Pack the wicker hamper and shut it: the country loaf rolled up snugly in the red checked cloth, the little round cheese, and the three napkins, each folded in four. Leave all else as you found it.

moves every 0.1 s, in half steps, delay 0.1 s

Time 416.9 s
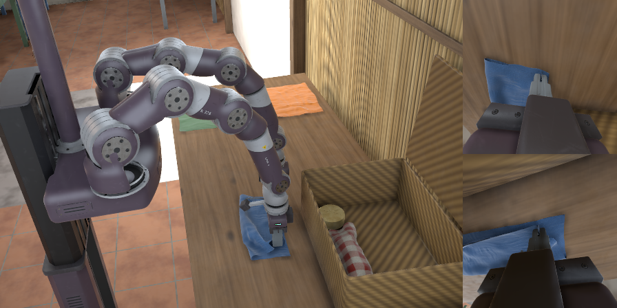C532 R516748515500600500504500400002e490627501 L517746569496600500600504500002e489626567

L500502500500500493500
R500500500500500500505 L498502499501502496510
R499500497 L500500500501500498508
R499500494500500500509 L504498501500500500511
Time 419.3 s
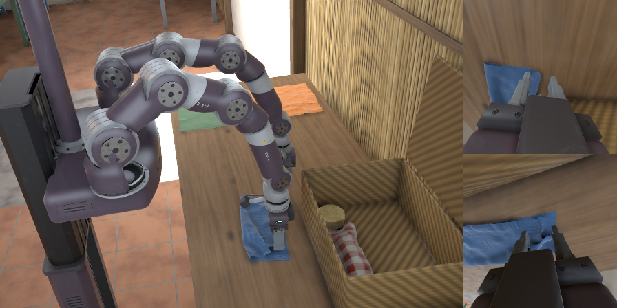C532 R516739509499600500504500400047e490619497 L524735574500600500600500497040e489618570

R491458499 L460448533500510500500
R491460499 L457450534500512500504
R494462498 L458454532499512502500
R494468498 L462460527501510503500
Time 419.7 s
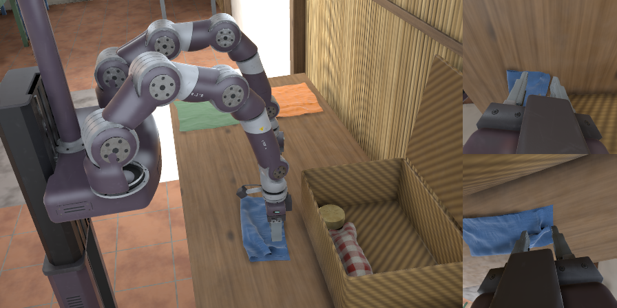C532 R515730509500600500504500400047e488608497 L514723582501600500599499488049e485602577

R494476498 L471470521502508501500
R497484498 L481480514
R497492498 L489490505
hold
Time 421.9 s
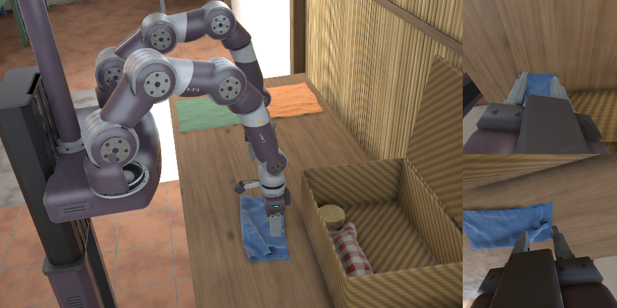C532 R514727509500600500512500401047e487606497 L510718585500600500599500483049e483597579

R496506499500478500500
R496506499500476500500
R496506499500472500500
R494508498500470500500
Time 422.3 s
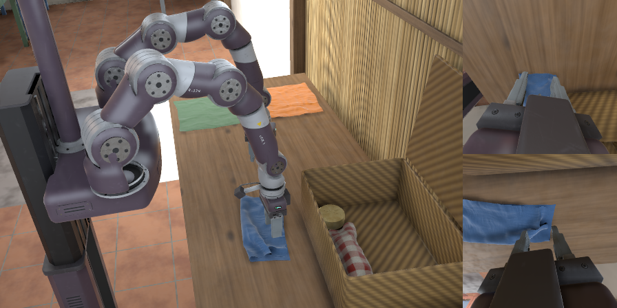C532 R513729509499600500529500404047e488607497 L510718585500600500599500483049e483597579

R494508498501468498503
R497508498499466497500
R497510498498466499500
R496510499500464500500
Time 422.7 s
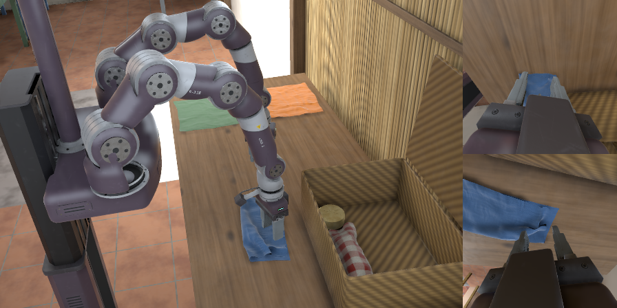C532 R513731509500600500552500415050e488609497 L510718585500600500599500483049e483597579

R496510499500464500500
R496510499500462500500
R496510499500462500500
R494510498500462500500
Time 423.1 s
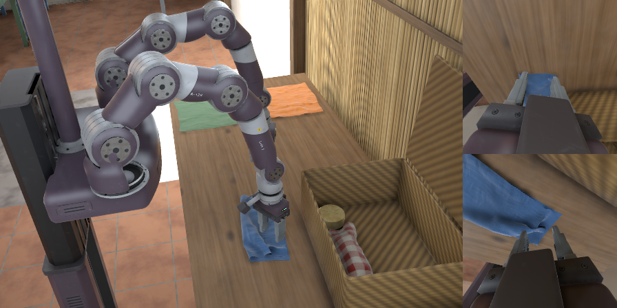C532 R512733509500600500574500432050e488611498 L510719585500600500599500483049e483597579

R494508498501462498500
R496508499501464498500
R496510499500466500503
R496510499500466500500
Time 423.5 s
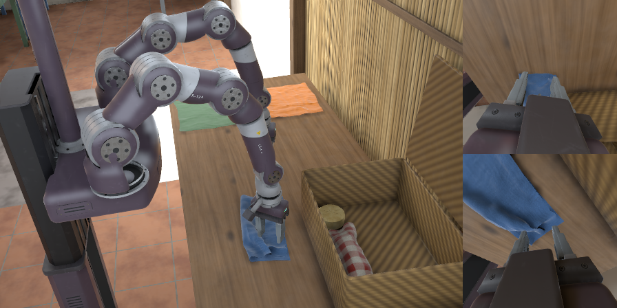C532 R511736509500600500589500455051e488613498 L510718585500600500599500483049e483597579

R496508499500468500500
R496506499500470500500
R496506499500472500500
R496508499500474500500
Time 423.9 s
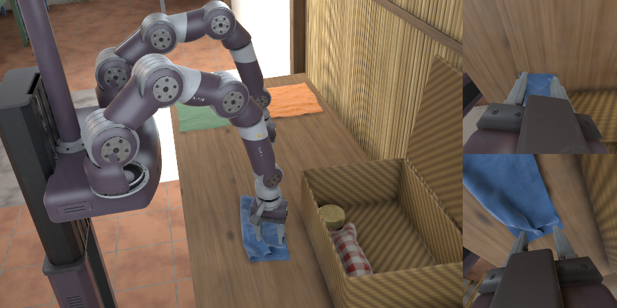C532 R511738509500600500597500475053e488614498 L510719585500600500599500483049e483597579

R497508498501478498500
R497506498501480498500
R497504498500482500500
R497502501500486500500
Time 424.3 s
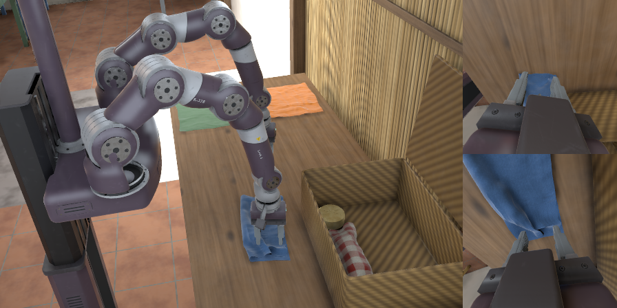C532 R510740509500600500600500495053e488616498 L510719585500600500599500483049e483597579

R497500501500490500500
R498500499500492500500
R498500499
hold
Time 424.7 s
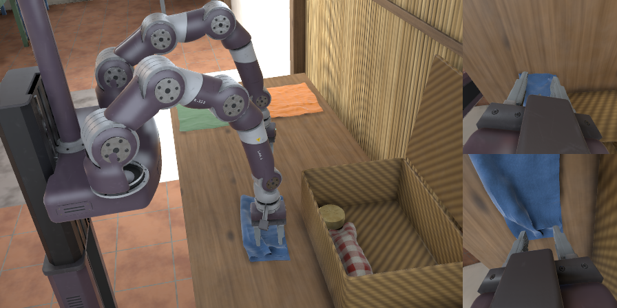C532 R510740509499600500600501502053e488617499 L510719585500600500599500483049e483597579

hold
R497504498
R497510498
R498516496
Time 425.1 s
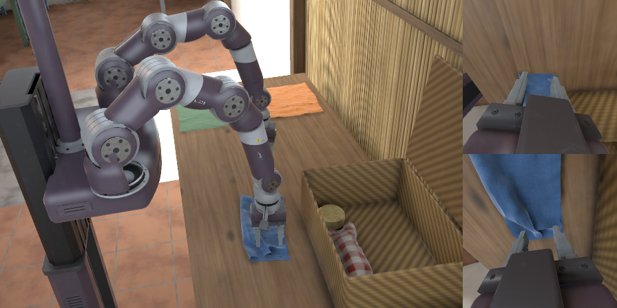C532 R510741509499600500600501502053e488618499 L510718585500600500599500483049e483597579

R498520496501500498497
R496524495
R498522496
R498518496
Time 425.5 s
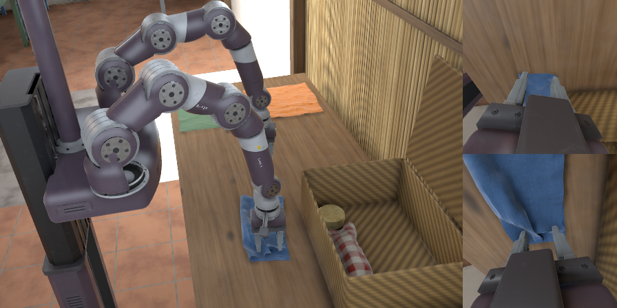C532 R510747508500600500600500502050e489623498 L510719585500600500599500483049e483597579

R498512496500500500506
R497506498
R494500501500500500507
R493498500
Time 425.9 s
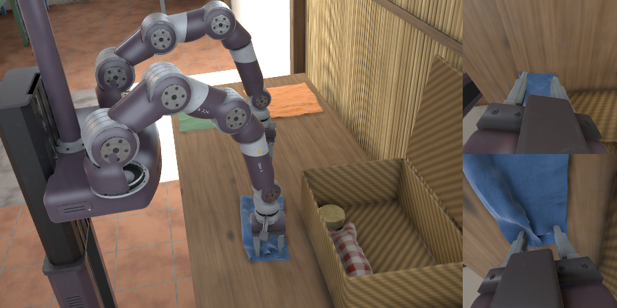C532 R509748508500600500600500502061e489624498 L510719585500600500599500483049e483597579

R491498499500500500506
hold
R494498498500500500505
R494498498
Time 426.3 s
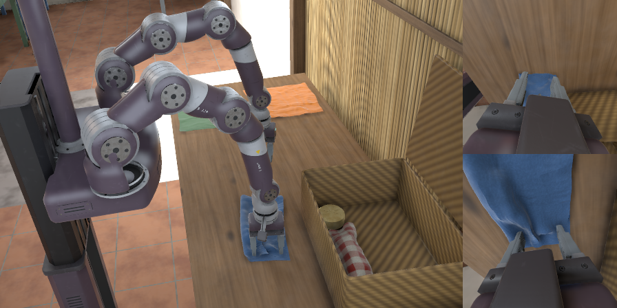C532 R508748508499600500600501502071e489624498 L510719585500600500599500483049e483597579

R493498500500500500506
R493498500
R493500500500500500505
R494500498
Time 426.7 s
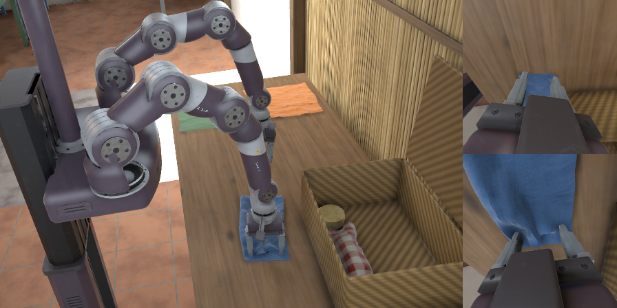C532 R507748508499600500600501502083e488624499 L510719585500600500599500483049e483597579

R492498497500500500506
R491498499
R493500500500500500506
R493500500
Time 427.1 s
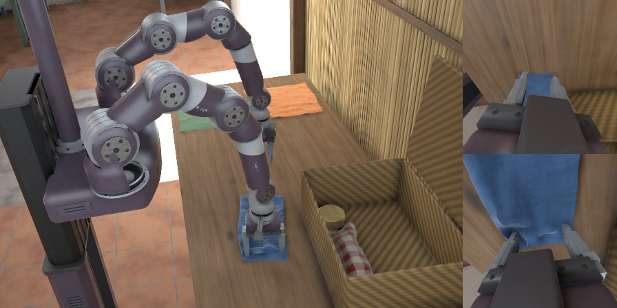C532 R506748508499600500600501502094e488624499 L510719585500600500599500483049e483597579

hold
R496498499
R497498498
hold
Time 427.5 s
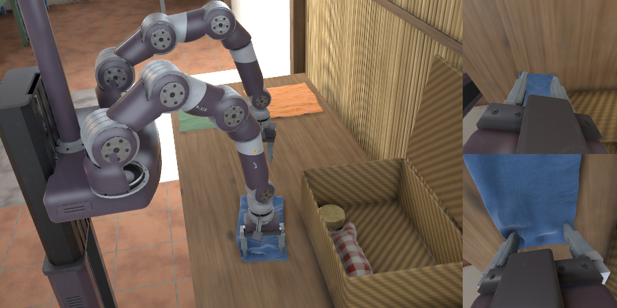C532 R505748508499600500600501502094e488623499 L510719585500600500599500483049e483597579

hold
R497488501501500498497 L496496502
R497476501 L495494507
R499464502 L490490510
R499460502 L488490514
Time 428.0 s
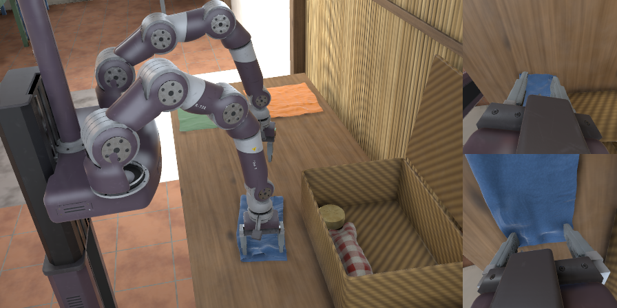C532 R505745508500600501600500502094e487619499 L509718586500600500599500483049e482596580

R498468503 L488490514
R498480503499500502496 L488492511
R498490503499502502500 L489492509
R500496507500506500500 L490492510500498500500
